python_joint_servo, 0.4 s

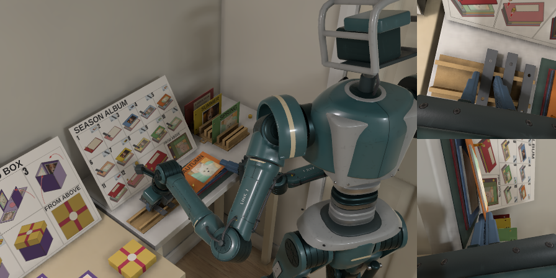R joints 27 -8 -94 69 -74 -44 11, 361 265 35, 72 69 -2, -6 10 99, 1. L joints -41 29 44 120 -140 75 17, 240 538 27, 34 22 -91, 56 -83 2, 28. Torso joints 474. Base. Camera -867 652 1155, 76 -20 -62, -26 -96 0
right.servo_j([0.469, -0.141, -1.635, 1.197, -1.291, -0.774, 0.198])
right.gripper.move(0.001)
left.servo_j([-0.711, 0.501, 0.771, 2.088, -2.441, 1.311, 0.305])
left.gripper.move(0.028)
torso.move(0.474)
base.move(0.000, 0.000, 0.000)

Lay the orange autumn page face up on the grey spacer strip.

right.servo_j([0.469, -0.141, -1.632, 1.201, -1.276, -0.771, 0.178])
right.gripper.move(0.013)
left.servo_j([-0.711, 0.500, 0.770, 2.084, -2.443, 1.307, 0.303])
left.gripper.move(0.013)
